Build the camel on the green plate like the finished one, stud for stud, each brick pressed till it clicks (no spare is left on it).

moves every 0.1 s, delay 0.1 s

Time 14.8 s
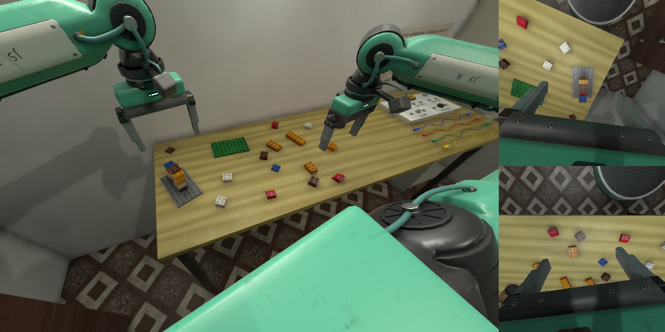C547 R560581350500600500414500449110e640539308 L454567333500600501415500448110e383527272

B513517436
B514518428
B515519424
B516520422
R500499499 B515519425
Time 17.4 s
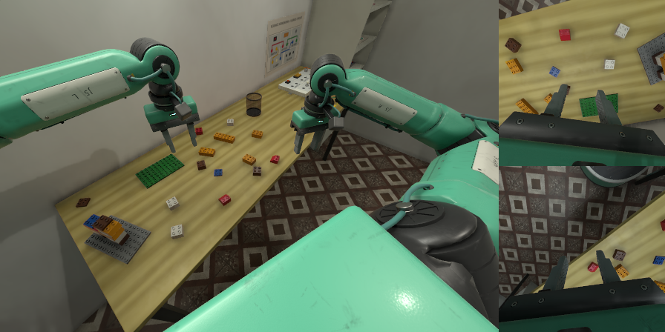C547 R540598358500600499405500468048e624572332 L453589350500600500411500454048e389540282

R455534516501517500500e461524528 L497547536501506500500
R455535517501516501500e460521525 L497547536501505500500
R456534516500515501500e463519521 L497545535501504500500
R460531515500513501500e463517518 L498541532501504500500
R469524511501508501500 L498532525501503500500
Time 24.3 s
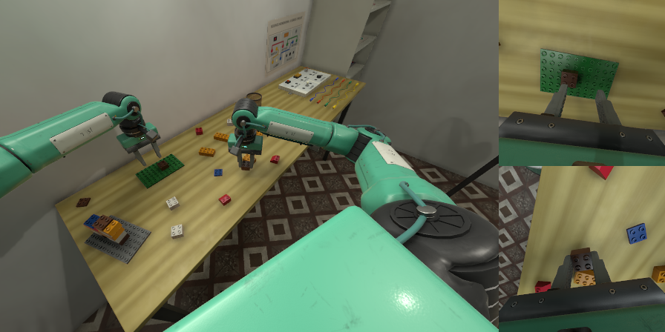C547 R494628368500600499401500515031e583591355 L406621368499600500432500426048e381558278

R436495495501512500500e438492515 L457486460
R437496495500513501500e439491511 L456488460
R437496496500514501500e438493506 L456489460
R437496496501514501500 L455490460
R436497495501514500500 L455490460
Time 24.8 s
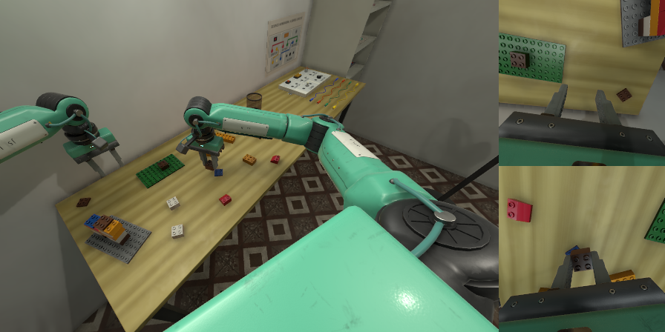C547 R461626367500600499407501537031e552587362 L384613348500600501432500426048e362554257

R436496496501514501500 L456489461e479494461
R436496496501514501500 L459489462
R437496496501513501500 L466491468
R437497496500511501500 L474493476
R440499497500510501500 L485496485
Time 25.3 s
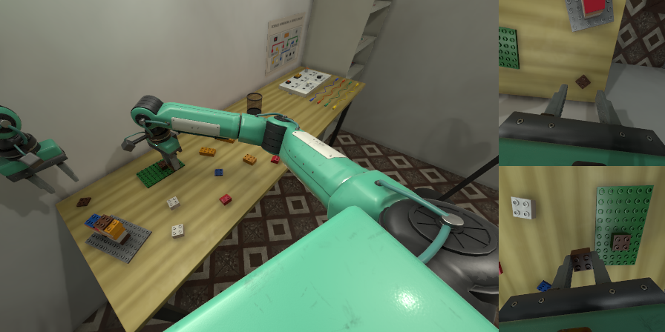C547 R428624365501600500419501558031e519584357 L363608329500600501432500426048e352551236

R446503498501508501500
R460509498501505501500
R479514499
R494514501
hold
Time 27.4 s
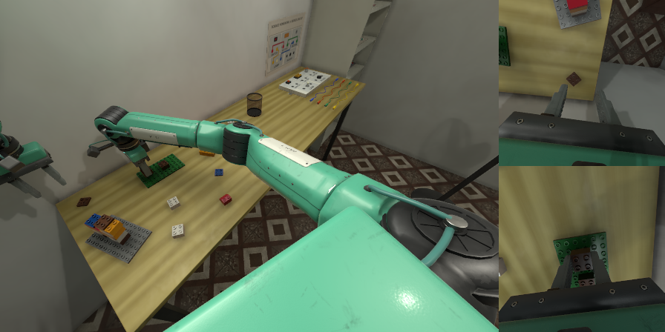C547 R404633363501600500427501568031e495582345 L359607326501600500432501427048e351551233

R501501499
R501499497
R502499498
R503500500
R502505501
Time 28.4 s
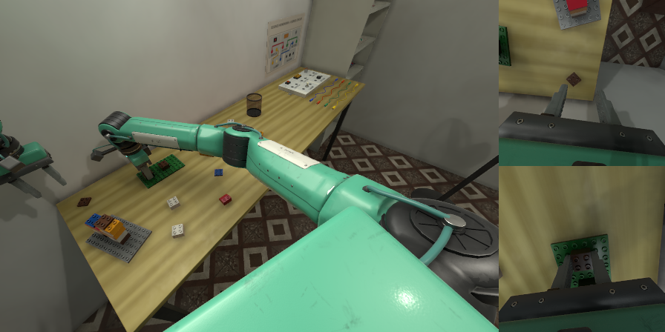C547 R404636364500600500427500569031e494583345 L359607326500600500432501426048e350551234

R501499500
hold
hold
hold
R502499500500500500517 L509491497500499501500
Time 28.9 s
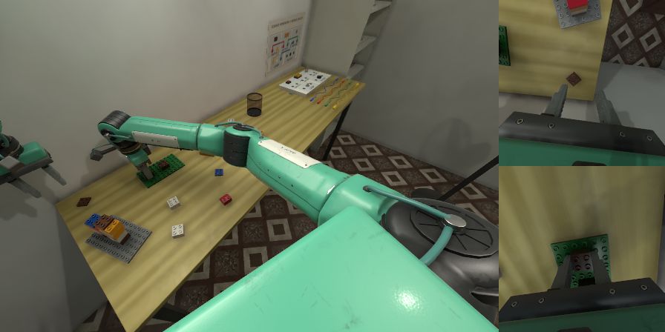C547 R404636363500600500427500569031e495583345 L359607326501600500432501426048e351551233

L519485495500497501500
L538486492500492500500
R502497499 L554492489500488500500
R502487501e498498499 L563495487500484500500e502494508
R506476505501503500500 L565495487499481500500e505493512
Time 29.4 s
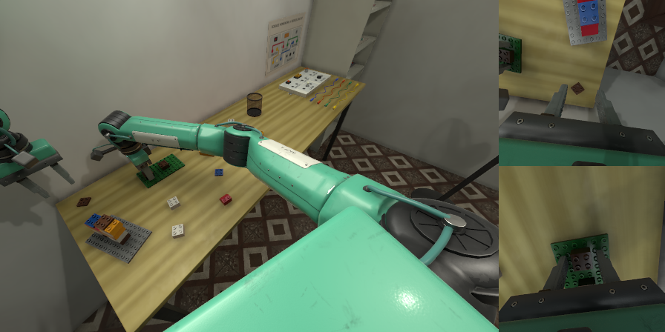C547 R404636363501600500427501569048e496583345 L373603323500600501440500420048e351549232

R517472519501511500500 L566496486499479500500e507495517
R529476533502520501500 L566496486500477500500e508496519
R536485543503527501500 L566496487500476500500e510493522
R538493545503531501500 L566496487500476499500e513492526
R537498543503533502500 L565498486500476499500
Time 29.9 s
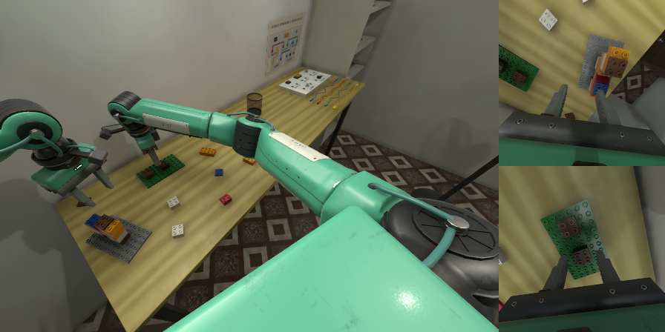C547 R414625375500600503447498585048e504580351 L406601317499600500474500403048e354545240

R535499541503533502500 L564502486500477500500
R532499538503533502500 L562512487499478500500
R531499537504533503500 L557523488500480500500
R530500536504533503500 L544538490500482499500
R530499535504532504500 L530547493500485499500e513524522
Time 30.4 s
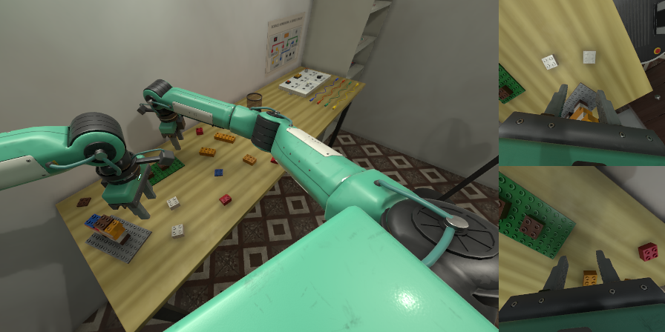C547 R431625397500600508504492600048e516580357 L438606311499600500513500401048e363544257

R528499535504532504500 L515543496500491499500e509522514
R528499535503533504500 L505531498500496500500
R529499535503533505500 L501516498
R530498535504532505500 L500505499
R531498536504532506500e509502503
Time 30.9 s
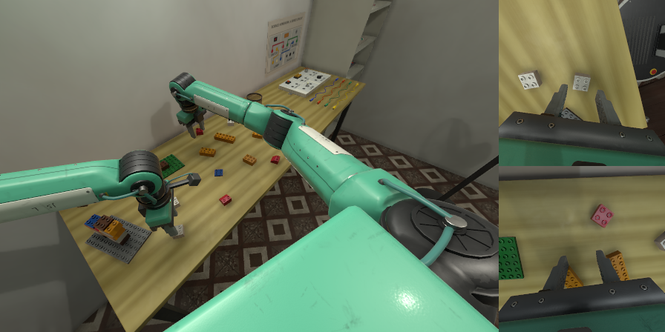C547 R446625415500599514559489580048e525580360 L447624309500600500528500404048e368553264

R531498538504533506500
R533499541504533507500
R535498543504532507500
R537498544503529507500
R536498542503525506500
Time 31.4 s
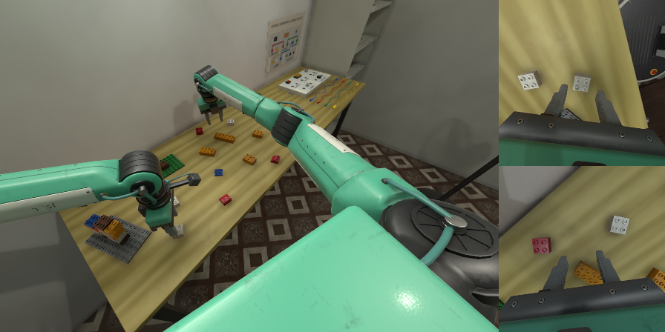C547 R463625436499598521594494533048e531579361 L446624309500600500528500404048e367553264

R529498534503518504500
R520498523502512502500
R510498510
R503498502
hold
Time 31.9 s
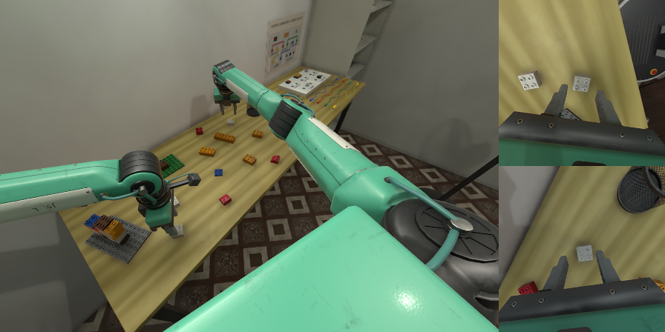C547 R476625452499597524600500503048e529574362 L446624309500600500528500404048e367553264

hold
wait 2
R500498497 L499500498
R499498496 L498501498
L498501498
hold
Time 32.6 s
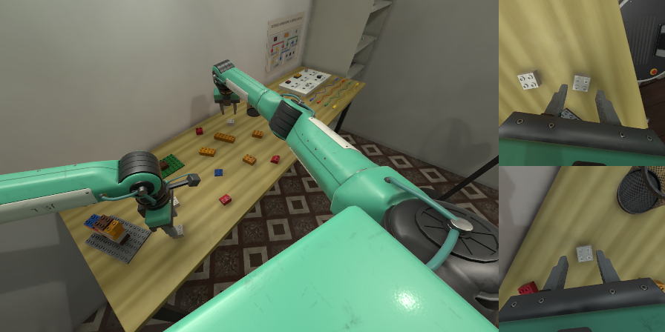C547 R475625452500597524600500504048e529574362 L446624309500600500528500404048e367553263

R500499498
hold
L500500499
L500507499
L500515499
L500521499
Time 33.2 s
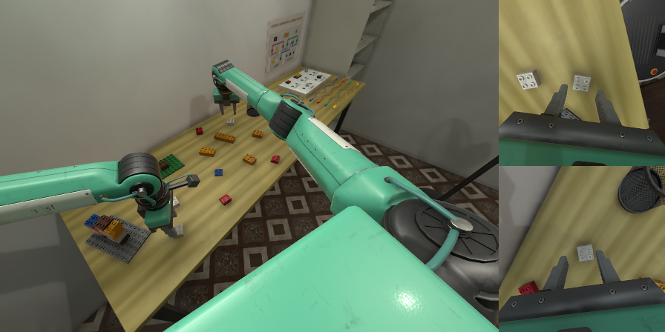C547 R475625452500597524600500504048e529574362 L446626309500600500528500404048e367554263

L500522500
L501519499
L501512499501500500460
L500505499501500500460
L500501499500500500460
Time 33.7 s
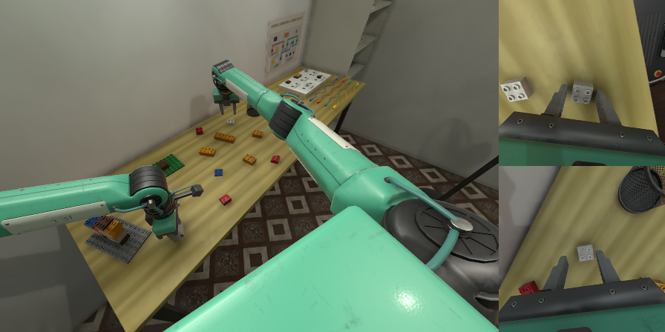C547 R475625452500597524600500504048e529574362 L446636309500600500528500404044e367560264

L500500499500500500490
L500498499500500500490
L498487502500500500490
L493476508500498500500
L481474523500494500500
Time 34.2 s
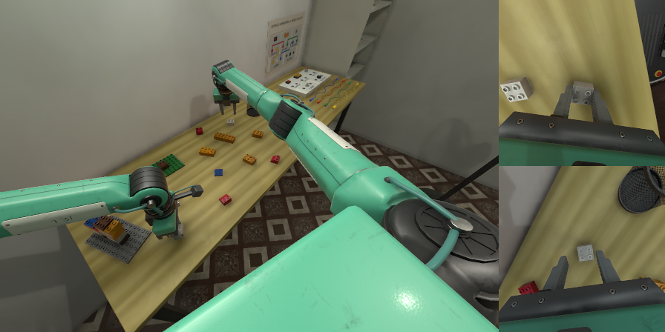C547 R475625452500597524600500504048e529574362 L446634309500600500528500404031e367559264

L469479538500490500500e496488495
L461485548500486500500e499490498
L460489551501484500500
L460492551501483500500
L459492552501482501500
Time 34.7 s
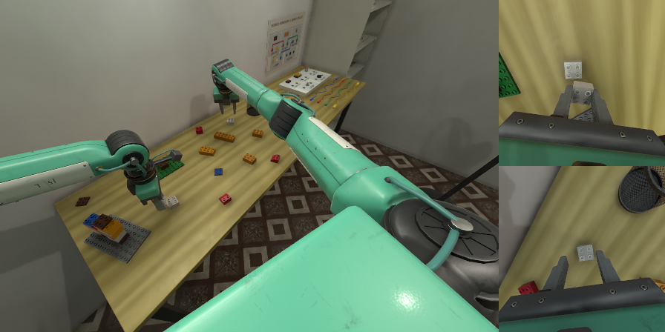C547 R475624452500597524600499504048e529574362 L430623328501600500546499411031e366552262

L458493551501482501500
L459493551501483501500
L462497548501486500500
L467502543501490501500
L478510527501494501500
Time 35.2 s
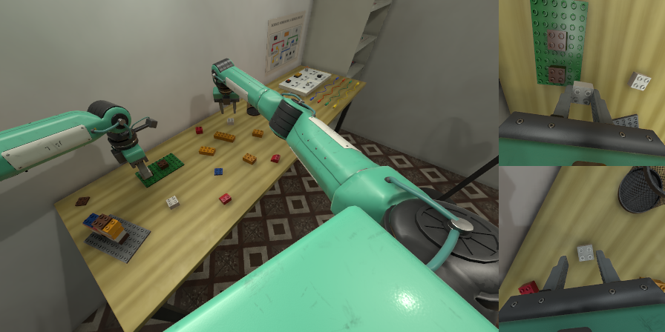C547 R475623452500597524600500504048e529574362 L409620355501600500570499429031e372554269

L490514512
L498512502
L500504499
hold
hold
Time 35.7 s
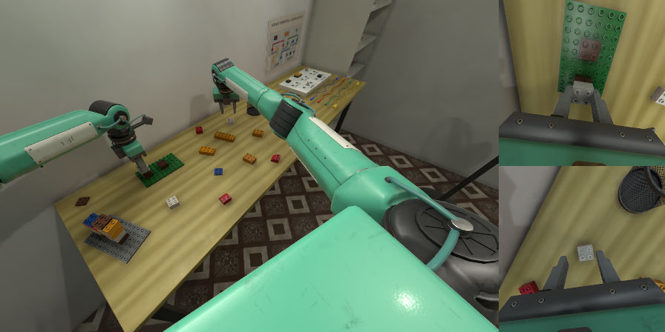C547 R475623452500597524600500504048e529574362 L402625362500600500574500432031e376557273

R502507497500501501500 L501502500
R504516497 L501505500
R505524497500501500500 L501506499
R504524497 L500505498
R502520497 L501502499
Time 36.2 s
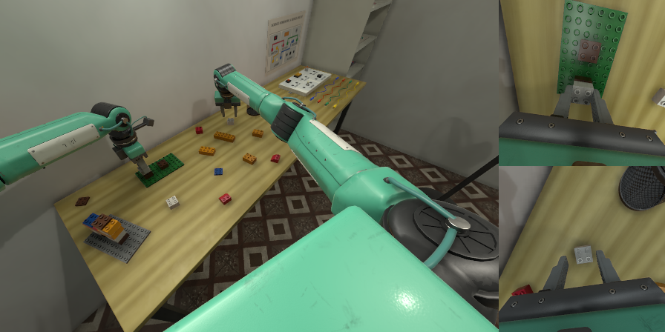C547 R476629451499597524600500502048e530577362 L403627362500600500574500432031e376558273

R501513497 L502500499
L501500500
R500500498500501500460 L499500500
R500498498500501500460 L499505499
R500499498500500500460 L500511498
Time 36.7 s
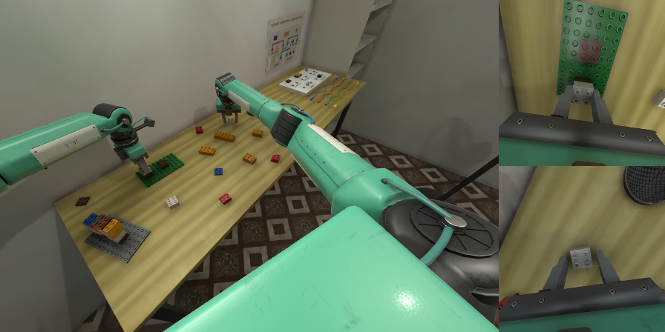C547 R477636451500597524600500502046e530580361 L403627363500600500574500432031e377558274

R501499499500500500490 L500515498
R500499499500500500490 L500514498
R499499499500500500490 L500508498
R499500499 L500502498
L500500498
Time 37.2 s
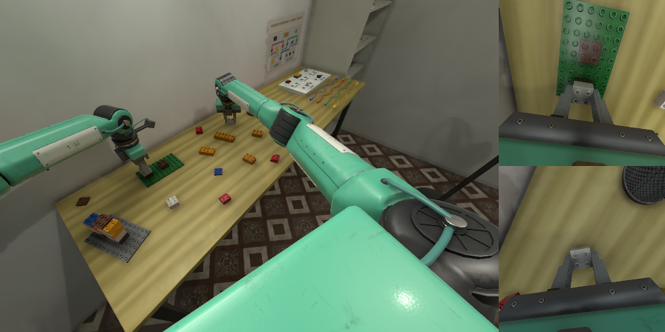C547 R476636452500597524600500502031e529580362 L402628363500600501574501432031e376559275

hold
hold
hold
hold
R498486494 L500500498500500500517
R494475488500498500500
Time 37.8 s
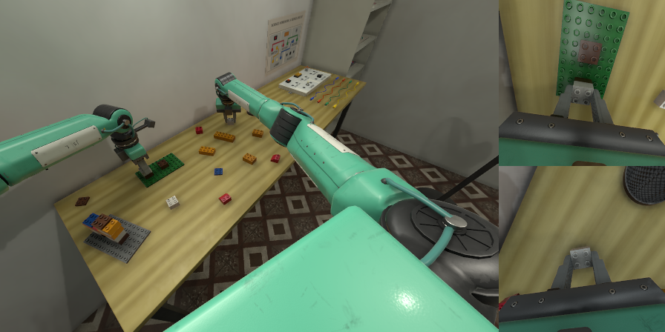C547 R476636451500597524600500502031e530580361 L403628363500600501574500432031e377559274

R481472474501494500500
R468479458500491500500 L500496498
R460487448500487500500 L498486497
R457491446499485500500 L494474494
R457494445499483500500 L484464485
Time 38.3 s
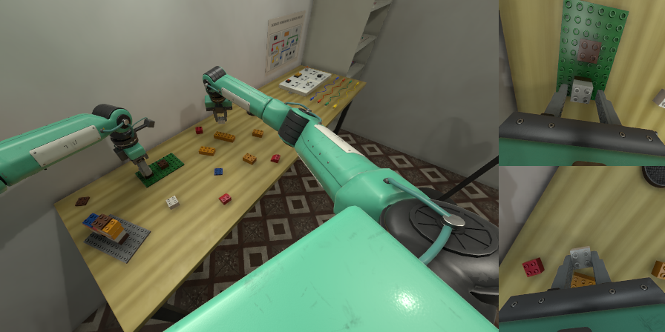C547 R465625436497597525599500514031e537581362 L403627362500600500574500432048e376558273

R456494445500481500500e487511495 L473459476
R457494445500480500500 L466459469
R456494445499480500500 L463460466
R458494446499481500500 L462461465
R457494446500482500500 L462461465499500500500
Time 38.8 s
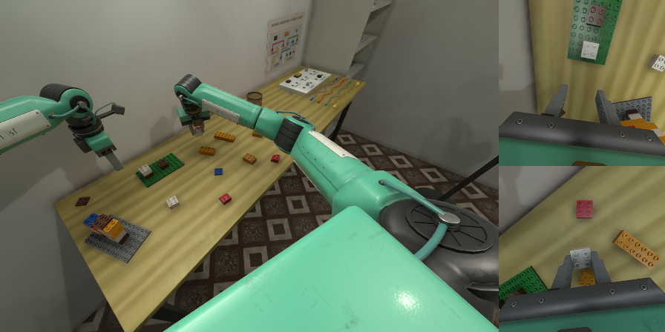C547 R443623409489597522589500545031e532586360 L389607350500600501574501432048e365548260

R458493447500483500500 L464462466
R458494447500484500500 L466464469
R462498450500487500500 L473472475
R467503456500490500500 L482480483
R479510472 L492489491
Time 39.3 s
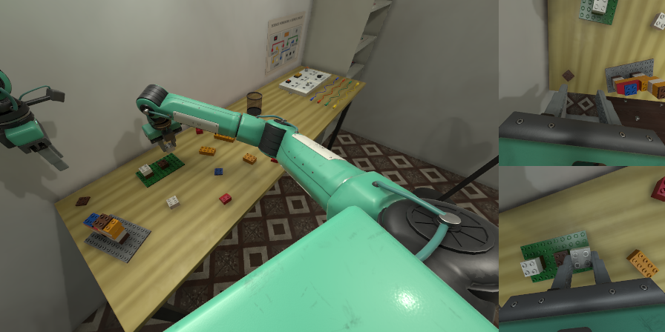C547 R421620382484597518572499569031e519587356 L371589334500600501574500432048e356541242

R491515487499498501500
R499511497e497511495
Re498506497
R501500499
R501499499501500500500
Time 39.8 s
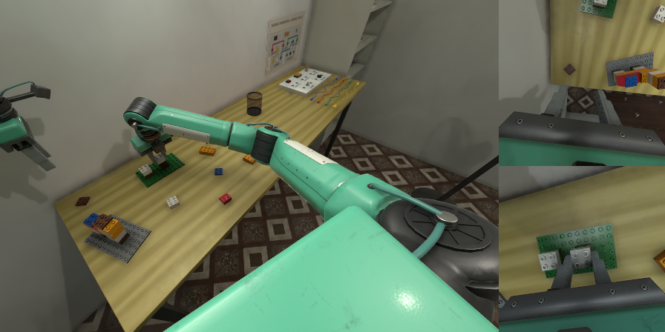C547 R415625374482597516569501573031e515590353 L369587332500600500574500432048e355540240

hold
hold
hold
R502499501 L502499500
R502499502 L503498500
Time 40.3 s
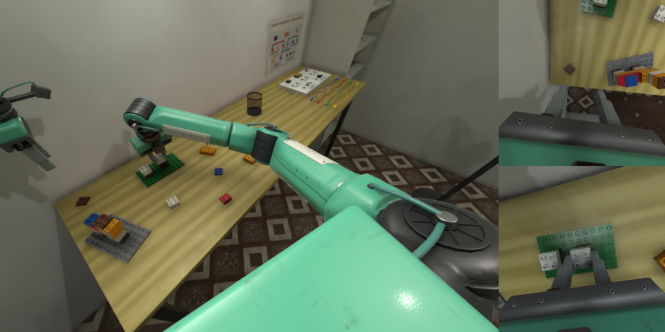C547 R415625374482597517569500573031e515590353 L369587332500600500574500432048e355540240

R502499502
hold
L501499500
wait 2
R502503500
R502507500
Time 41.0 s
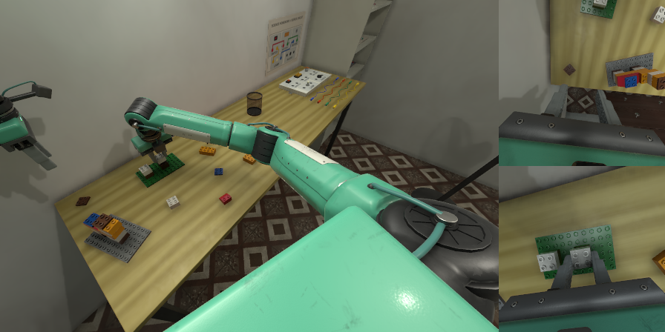C547 R415625375482597517569500573031e515590353 L369586332500600500574500432048e355540240

R502508500
R501505499
R502502499
R503500498
R502499500
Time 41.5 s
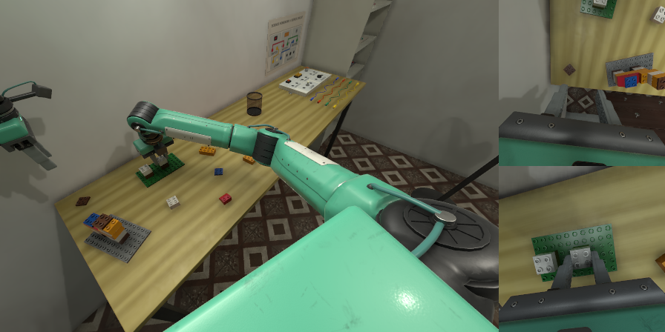C547 R416628375482597517569500573031e516591353 L369586332500600500574500432048e355540240

R500501501
R499506501
R500511500
R500515500
R500513500
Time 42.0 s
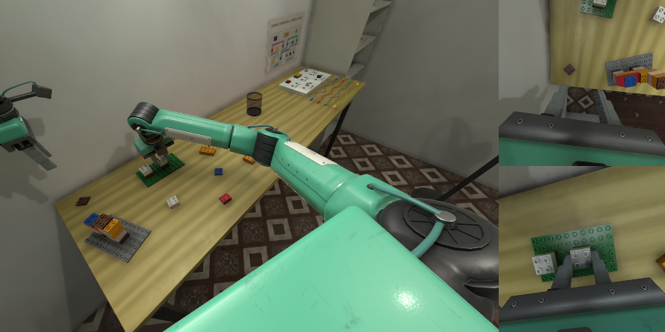C547 R415629376482597517569500573031e515592353 L369586333500600500574500432048e355540241

R500507500
R501501499
R501500499
hold
hold
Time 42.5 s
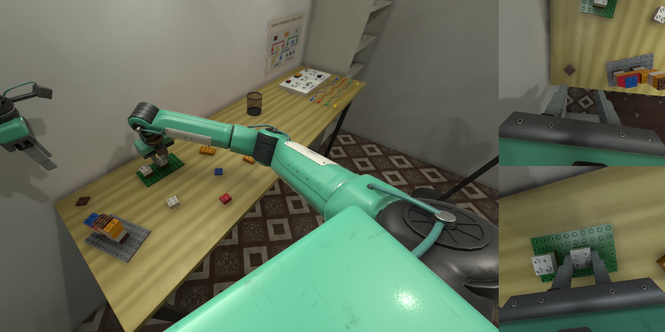C547 R416629376482597517569500573031e516591353 L369587333500600500574500432048e355540241

hold
R501500499500500500517
hold
hold
hold
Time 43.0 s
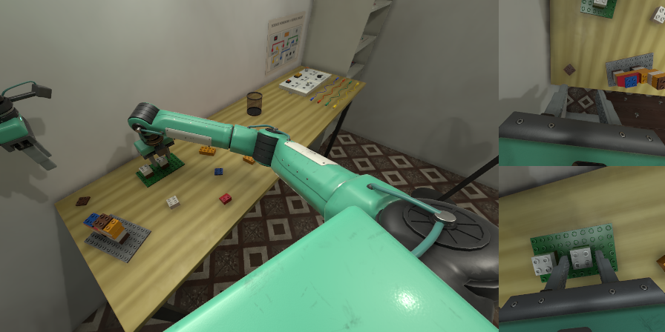C547 R416630375483597517569500573048e516592353 L369586332500600500574500432048e355540240

R501495499
R501483499
R505473503
R520473516500498499500
R537482529499495497500
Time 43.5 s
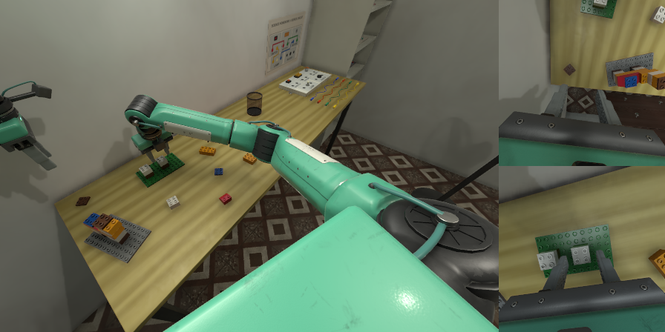C547 R417622376483597517568500573048e516589354 L370586332500600500574500432048e355540240

R548493538498492495500
R552502541497489494500
R553506542496487493500
R553505541496487493500e526495507
R553505541496487493500e522496505
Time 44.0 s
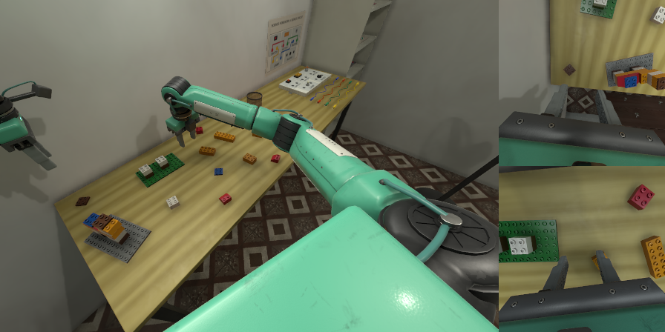C547 R441621397490599510554498584048e532584360 L369586332500600500574500432048e355540240

R553506541496487493500 Le502498504
R551505541496488494500 L501499499
R548504537496490495500
R538503529497493496500
R526502520499496498500
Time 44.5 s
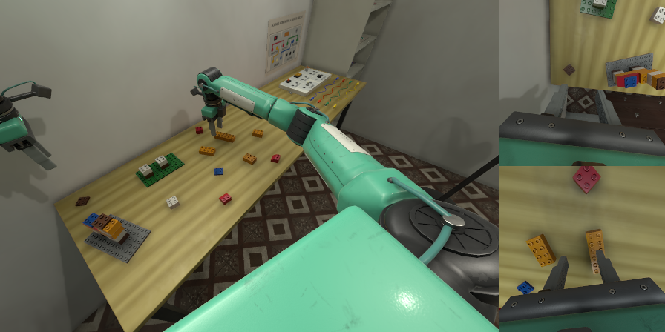C547 R467624417499600500536500593048e542580363 L369586332500600500574500432048e355539240

R513500510
hold
hold
hold
hold
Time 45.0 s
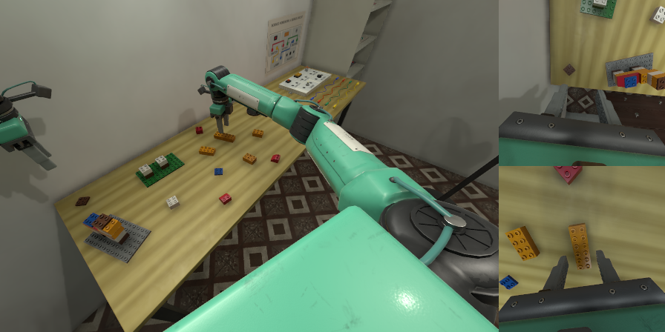C547 R472625421500600500534500594048e545579363 L369586332500600500574500432048e355539240

R499499498
hold
R499499498
hold
hold
hold
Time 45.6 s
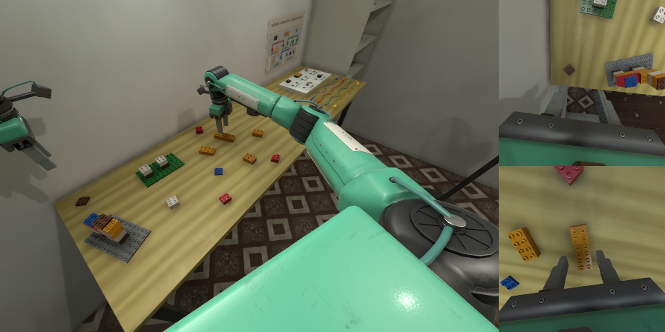C547 R471625421500600500534500594048e544579363 L369586332500600500574500432048e355539240

R501507499
R501515499500501500500
R501522499
R500522499500501500500
R500518499
R501512499500500500460
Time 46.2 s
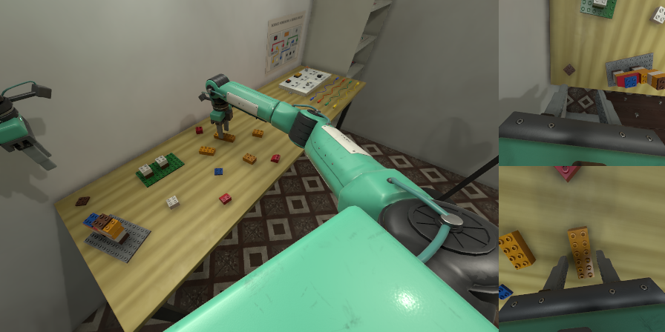C547 R471633421500600500535500594048e544583363 L369586332500600500574500432048e355539240

R501506499500500500460
R501501499500500500462
hold
R500498499
R498488497
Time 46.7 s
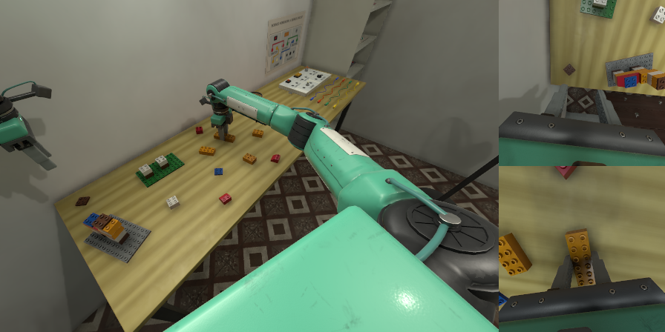C547 R471636421500600500535500594031e544584362 L369586332500600500574500432048e355539240

R493476493500497500500
R479471481500490500500
R464474468500483500500
R453481460500477500500
R450486458500473500500
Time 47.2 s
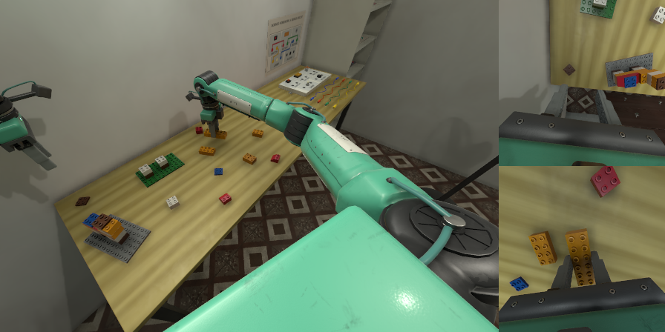C547 R460625412500600500518500598031e540580363 L369586332500600500574500432048e355539240

R450489458500469500500
R451489457500467500500
R451489457500467500500e459496490
R451488457500468500500e457494488
R451489458500470500500e456494485
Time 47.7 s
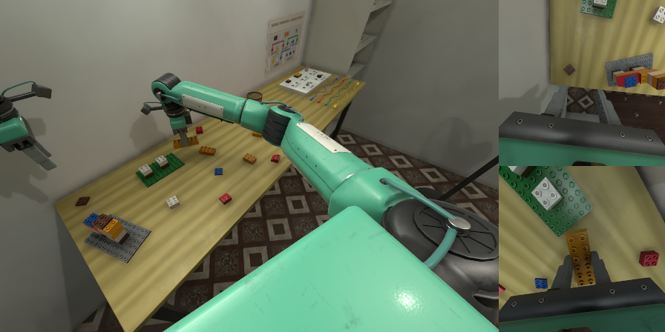C547 R434620390500600500463500593031e523577360 L369586332500600500574500432048e355539240

R451489459500472500500
R454493461500477501500
R460498465500482501500
R475508478500490500500
R490513490
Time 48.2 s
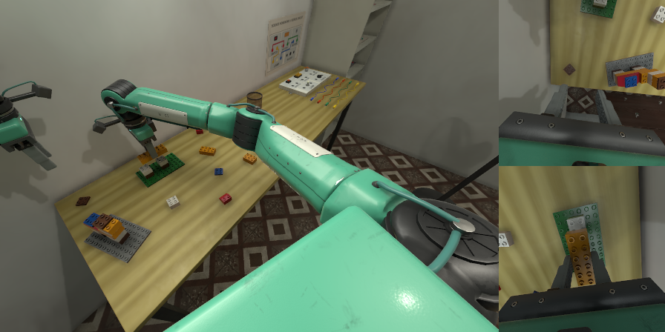C547 R411617370500600500428500569031e503574352 L370587332500600500574500432048e355539240

R499511498
R501504500500500501500
hold
hold
R502499499
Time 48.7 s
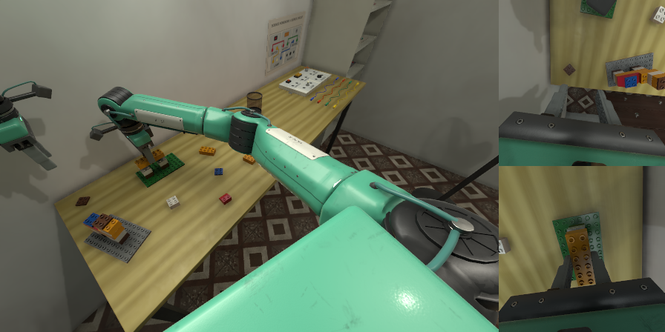C547 R409621370500600500427500568031e500575350 L370586332500600500574500432048e355539240

R502500499
R502503499
R502506498
R501507499
R501505500
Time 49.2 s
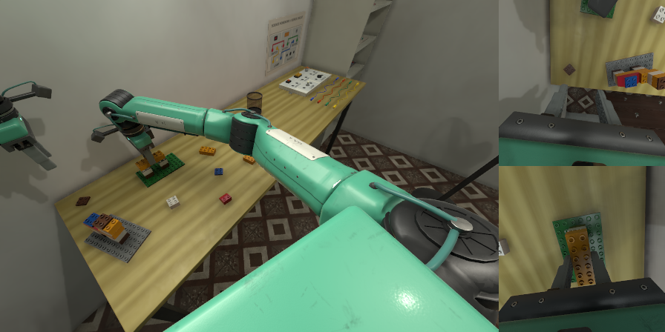C547 R409623369500600500427500568031e500576350 L370586332500600500574500432048e355539240

R501502499
R502501498
R503500499
R503501500
R502507500
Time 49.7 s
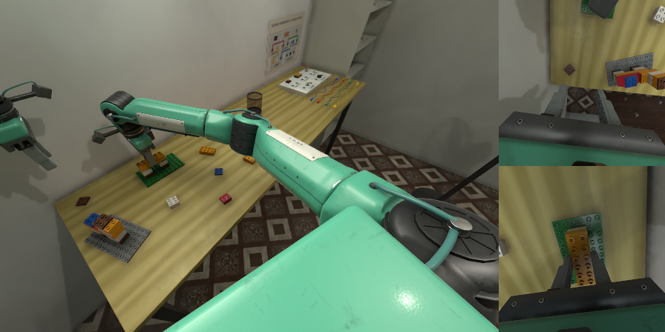C547 R410624369500600500427500568031e500577350 L370587332500600500574500432048e355539240

R501514500
R501518500
R501519499
R501509499
R501502499
